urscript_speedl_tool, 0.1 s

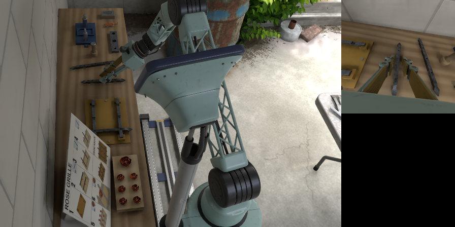R -188 1405 1375, -70 71 -11, -16 0 99, 28. Base. Camera 2185, 9 77 63, 99 -11 0

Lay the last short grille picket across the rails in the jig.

speedl(in_tool([-0.019, 0.000, 0.019, 0.03, -0.01, 0.00]), a=5)
rq_move(214)
set_base([0.000, 0.000, 0.00])
